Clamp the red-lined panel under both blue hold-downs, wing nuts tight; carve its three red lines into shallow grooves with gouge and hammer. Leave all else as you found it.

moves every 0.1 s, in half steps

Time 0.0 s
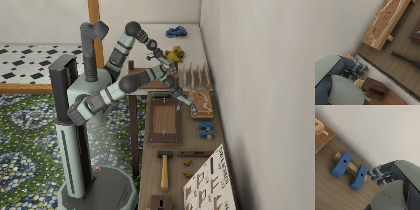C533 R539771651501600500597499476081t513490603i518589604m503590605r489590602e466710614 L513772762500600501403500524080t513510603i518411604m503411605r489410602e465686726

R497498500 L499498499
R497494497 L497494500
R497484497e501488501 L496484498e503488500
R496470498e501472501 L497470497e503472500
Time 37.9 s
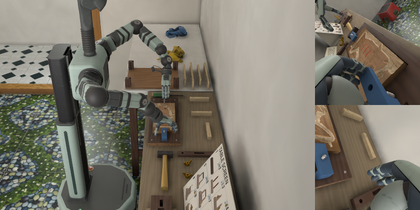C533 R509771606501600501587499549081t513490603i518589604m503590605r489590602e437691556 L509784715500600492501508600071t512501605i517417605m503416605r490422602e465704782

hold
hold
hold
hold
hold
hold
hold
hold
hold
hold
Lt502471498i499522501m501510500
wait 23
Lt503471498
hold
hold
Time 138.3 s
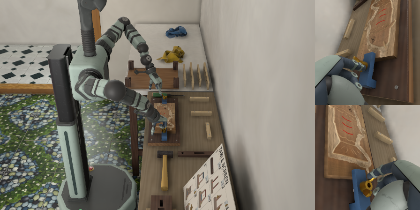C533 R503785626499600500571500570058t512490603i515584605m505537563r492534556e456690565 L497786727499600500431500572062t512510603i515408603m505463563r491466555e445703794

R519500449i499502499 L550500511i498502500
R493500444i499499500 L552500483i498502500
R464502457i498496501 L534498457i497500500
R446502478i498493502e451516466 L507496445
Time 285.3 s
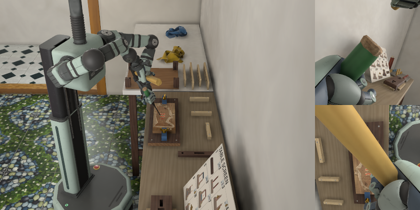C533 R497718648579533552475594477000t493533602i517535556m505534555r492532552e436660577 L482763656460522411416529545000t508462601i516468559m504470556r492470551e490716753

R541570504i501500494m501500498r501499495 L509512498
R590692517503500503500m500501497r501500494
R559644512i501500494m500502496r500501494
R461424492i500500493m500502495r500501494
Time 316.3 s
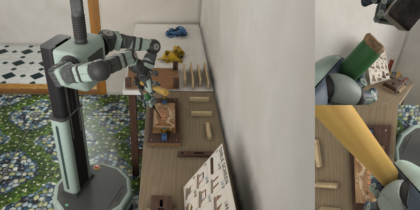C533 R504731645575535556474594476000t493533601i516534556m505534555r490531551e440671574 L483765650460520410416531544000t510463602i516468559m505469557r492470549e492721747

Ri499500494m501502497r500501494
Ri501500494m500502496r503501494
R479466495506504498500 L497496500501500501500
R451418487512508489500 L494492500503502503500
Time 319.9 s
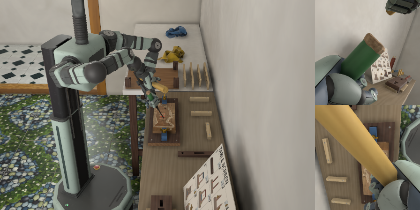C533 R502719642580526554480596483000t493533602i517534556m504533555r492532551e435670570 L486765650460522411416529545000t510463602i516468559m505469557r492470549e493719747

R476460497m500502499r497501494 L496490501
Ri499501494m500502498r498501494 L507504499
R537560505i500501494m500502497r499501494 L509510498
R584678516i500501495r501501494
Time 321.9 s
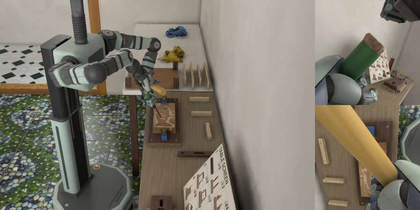C533 R503728643580527554480596482000t493532601i516532554m504533555r490530550e437672570 L484764651460521411416529545000t510463602i516468559m505469557r492470549e492718748

R500522503501500501500 L490510501
R493504501 L490504501
hold
hold
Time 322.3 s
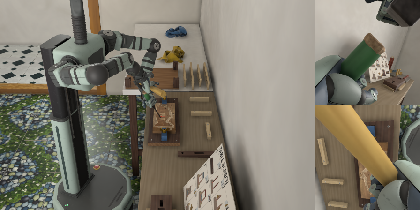C533 R503729644580526554481596482000t493532602i516532554m505533554r491530549e438673570 L482765651460521411416530545000t510463602i516468559m505469557r492470549e492720747

hold
R482452495498500507500 L500500500499500501500
R473434494494500508500
R529560509i501503500m500501499r501502500e538538522 L497500503
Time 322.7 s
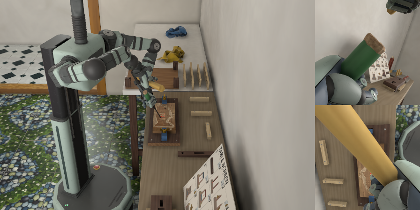C533 R501723643580529553479596479000t493532602i516532554m505533554r491530549e435667571 L482765651460521411416530545000t510463602i516468559m505469557r492470549e492720747

R581680519i502504501r502504500e584622535
R523548501i502504501m500502498r502505501e521534505
R432344480e429404472 L506500498499500501500
R415330479i500501496m499502496r500502497 L492492497
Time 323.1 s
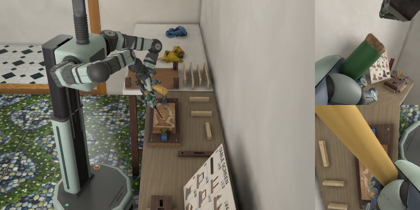C533 R502721643579529553479596480000t493533602i518535558m505534555r493533554e438670572 L484765650460521411416529545000t510463602i516468559m505469557r492470549e492720747

R449428491i499500494m499501495r499500494 L487488498
R492488494 L499496496
R520522498i499501495m501500498r498499495 L509510498
R567630510i499501495m501501498r498499494 L504510499500500503500
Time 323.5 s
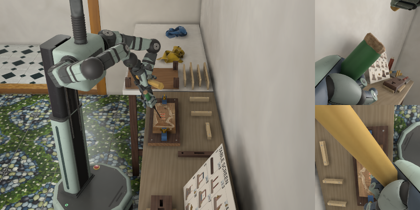C533 R501722642579529553479595479000t493533601i517534556m504533555r491532552e434667571 L483765650460520411416530545000t510463602i516468559m505469557r492470549e492720746

R590702519i499501494m502501497r498500494
R514546504i499500494m501502497r499501494e520534504
R424340484501500501500i500500494r501502494 L497498500
R417328482i501501495m500502496r502502495 L493490501
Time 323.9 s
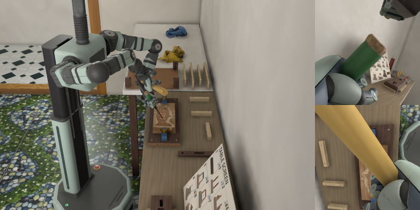C533 R502721642579529554479596480000t493532602i516532554m505533555r491530549e437671571 L484765650460521411415529545000t510463602i516468559m504469557r492470549e493720746

R456426493i502504500m499501499r502502499 L494486500
R499488496i502505501m498501498r502504501 L506498498499500501500
R521522500i502505502m498502498r502504501 L511510498
R566628511i501504501m498502497r502503498 L504510499
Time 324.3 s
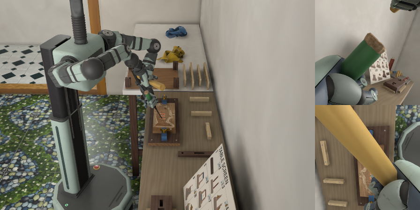C533 R503723642579529554478595480000t493532601i518535557m504534555r493532553e434667571 L485765650460520411415529545000t510463602i516468559m505469557r492470549e493720746

R587700519i500503498m499502496r501502496e590630535
R513544502500500503500i498501495m501502495r499501494
R424340484 L497498500
R419326484i499500494m502500499r497500496 L493490501
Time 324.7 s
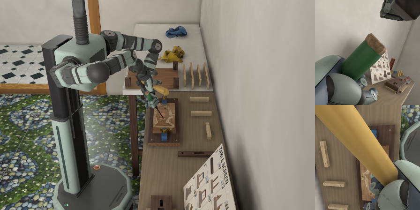C533 R503721642579529554479596479000t493533601i516535556m504533554r492532551e437671571 L486765650460521411415529545000t510463602i516468559m504469557r492470549e493720746

R456426496i500500494m503501498r497500494 L493486501
R497488497i501500494r497501494 L501498499
R520520498i502500494m502502497 L509510498
R565628509i502500494m500502497r500501494e564582518 L504508499
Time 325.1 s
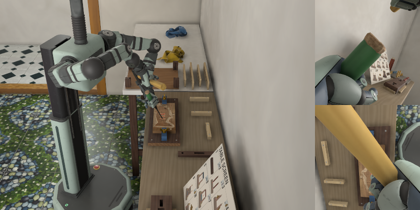C533 R504722642579530554478595479000t494533602i518533555m506533555r490530550e434667571 L486765649460520411415529545000t510463602i516468559m505469557r492470549e493720746

R587702519m498502496r503502494e592632534 L497502500
R512544505
R424338484i499504499m498501499r501503501
R416326484i498505501r500505502 L491492502e498498507
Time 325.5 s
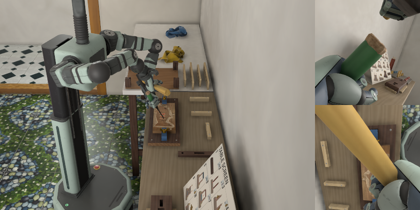C533 R504721642579529554479596479000t493532601i517532555m504533555r492530551e438671572 L486765650460521411415529545000t510463602i516468559m504469557r492470549e493719746

R455426495i498505502m499502498r500505502 L494488502e498496510
Ri499505501m500502497r500504500 L504496499
R521522500i500503499m500502496r500502496 L510508499
R566628511i501501496m501501494r499500494 L503510500
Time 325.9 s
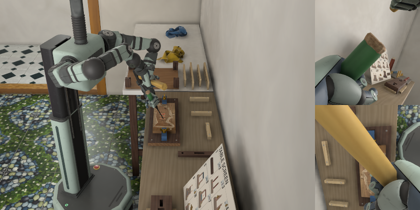C533 R505723642579530554478595479000t493533601i516536558m504534555r492533553e435667571 L486765650460520411415529545000t510463602i516468559m505469557r492470549e492720747

R587700519e587632532
R511544503e520534504
R423338483i501500495m500501499r500500497e432404472 L500498500
R421328487i502500494r501500496 L501494504
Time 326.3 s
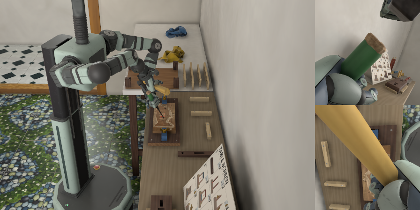C533 R505721642579529554479596479000t493533602i517534556m505533555r491532552e438672572 L487765650460521411415529545000t510463602i516468559m505469557r492470549e492719747

R466426501i502500494m500502498r502500494 L502488506
R504486502i502500494r502501494 L511498503
R521520503i500501494m500502497 L511510501
R563628511i499501495 L501508499
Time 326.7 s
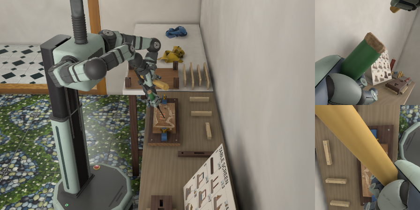C533 R507722643579530554478595479000t493533602i518532554m505533554r493531550e437668572 L489765650460520411415529545000t510463602i516468559m505469557r492470549e492719747

R585700518
R513544502
R422338484i500504500m500501499r498503501e434408471 L497498500
R409328488i500505501r497504502 L486488505
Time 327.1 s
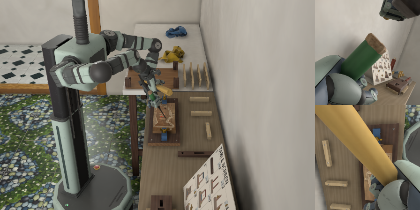C533 R506721643579529554479595479000t493533602i517533555m504534555r492531551e440672573 L489765650460521411415529545000t510463602i516468559m504469557r492470549e492719747

R443430505i500505502m500501497r497504501 L479480513
R487522528i500505501m500502496r497503499 L477488526
R506562543i500503499m500501495r499501495 L477502534
R508558530i501501496m501501494r501501494 L483512526
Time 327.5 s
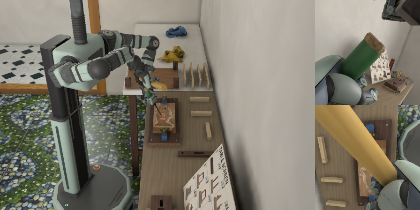C533 R503727649579530554478595479000t493533601i517536558m504534555r490533553e440669575 L484764656460520411415529544000t510463602i516468559m504469557r492470549e490718752

R504530513 L490512509
R496508498
hold
L496500498
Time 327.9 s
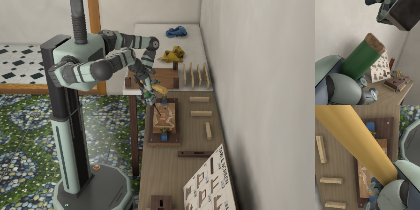C533 R504730649579530554478595479000t493533601i517535557m505533554r491532552e442671577 L483765656460520411415529545000t510463602i516468559m504469557r492470549e490719752

hold
hold
hold
R496496501
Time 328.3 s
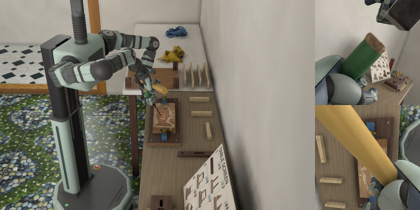C533 R504730649579530554478595479000t494533602i517535557m505533554r491532552e442671577 L483765657460520411415529545000t510463602i516468559m505469557r492470549e490719752

hold
hold
hold
R473450494503502503500
R462434491504504504500
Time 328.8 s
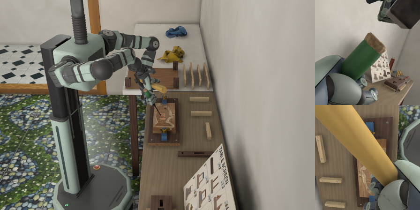C533 R502726649579530553478595479000t494533602i517535557m505533554r491532552e441669576 L483765656460520411415529545000t510463602i516468559m505469557r492470549e490719752

R521560503i500501495m499501499r502499496e529552506
R579680513i500500494r502499495e576632526
R523546501i499500494m499502499r503501494e518532505
R432344483i499500493m499503498r502502494
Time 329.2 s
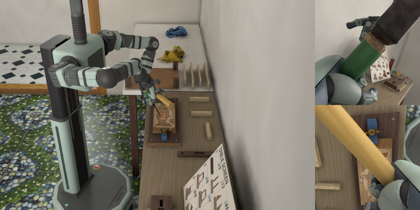C533 R508739650579531553476595481000t493533601i517533555m504533555r493530549e446678578 L484765656460520411415529544000t510463602i516468559m505469557r492470549e490719752

R419332481r500502496 L496492498
R455428489i500502496m501502496r499502496 L493486495
R499490493 L503496495
R521522497i502504501m502500498r498503500 L510510496
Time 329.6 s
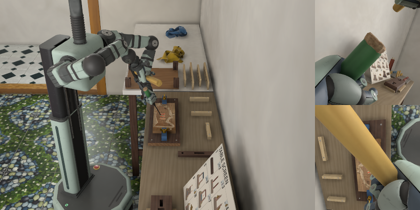C533 R498717647580530553478595480000t493533601i516532554m504534555r493530550e437665574 L483764656460520411415529544000t510463602i516468559m505469557r492470549e490718752

R567630510i502505502r497504500
R588702518m501501497 L497502500
R511544503m500501496e518536502
R422338484i500501496m499501495r500502495
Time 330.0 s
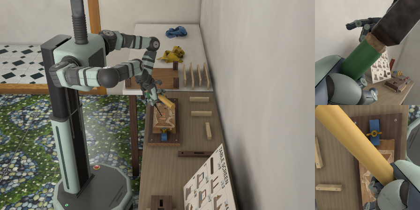C533 R510739649579531553476595481000t494533602i518536558m505533555r490533552e446678577 L485765655460520411415529544000t510463602i517468559m505469557r492470549e491719751

R416330484i499500494r502501494 L493494501
R458426495m499501499r503498495 L494490502
Rm500502499r503499495 L504498502
R518518500m500503498r503500494 L510510499
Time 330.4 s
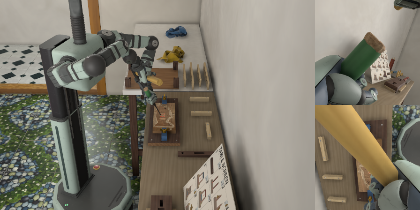C533 R499718647580530553478595480000t493533602i517534556m504533555r492531552e437665574 L484764656460520411415529544000t510463602i516468559m504469557r492470549e490718752

R562626512r502501494
R585700518r501501494e583634530
R513544502m500502497r499501494
R423338483
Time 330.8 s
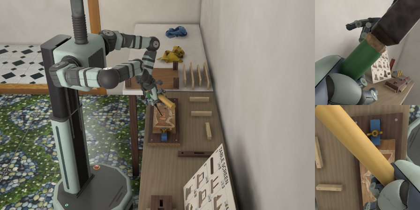C533 R510739649579531553476595481000t493534601i517534556m504534555r493530549e446679577 L486765656460520411415529544000t510463602i516468559m505469557r492470549e491718751

R419328484m500500499r497504501 L496494501
R461428495m500501497r497504502 L500490503
Rr497505502 L508498500
R521520500m501502495r499504500 L511510498
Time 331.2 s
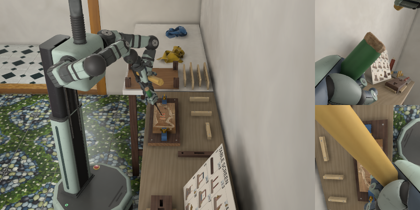C533 R500718647580530553478595480000t493533601i517533556m504534555r490532553e437665575 L485764656460520411415529544000t510463602i516468559m505469557r492470549e491717752

R565628509r501502496
R585700518m501501494r502501494e584636535
R511546503
R424340484m499500499r501499497
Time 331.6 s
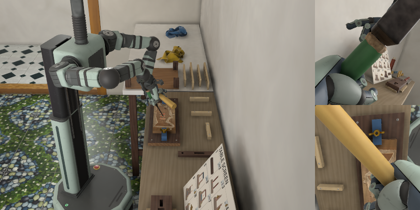C533 R511739649579531553476595481000t493533602i517534556m505533554r491532551e446679578 L487765656460520411415529544000t510463602i516468559m505469557r492470549e491718751

R420330485m499501500r501499496 L497494503
R462426496m499502499r501500494 L501490504
R501488499m499503498r501501494 L508498500
R520520501 L510510499
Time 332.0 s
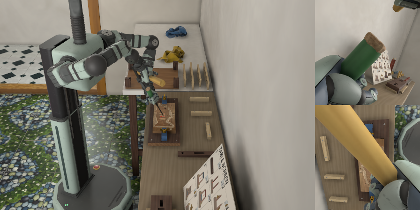C533 R501718648580530553478595480000t493533602i517533555m504534555r492531551e438666575 L487764656460520411415529544000t510462602i516468559m505469557r492470549e491717752

R563628511m500502497
R585700518e583632536
R511542501e518538502
R423338483e437404471
